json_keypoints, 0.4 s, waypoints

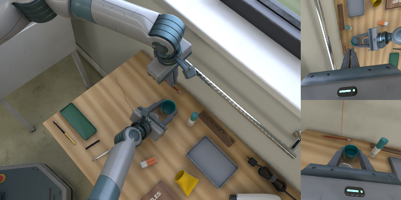R 797 310 31, 64 58 -50, 67 -74 0, 59. L 786 315 243, 19 6 -98, -77 -61 -18, 4. Camera 636 -58 944, 10 41 -91, 99 -12 5
{"right": {"points": [719.5, 240.6, 91.3, 770.4, 339.4, 31.3, 823.1, 280.9, 31.4]}, "left": {"points": [763.9, 308.7, 360.9, 777.1, 308.2, 241.1, 795.4, 322.6, 245.4]}}

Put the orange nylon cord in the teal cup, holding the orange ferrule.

{"right": {"points": [719.4, 240.8, 90.9, 771.6, 338.1, 30.9, 821.8, 282.4, 31.0]}, "left": {"points": [783.1, 286.2, 360.8, 801.3, 286.9, 241.8, 816.2, 299.5, 245.8]}}
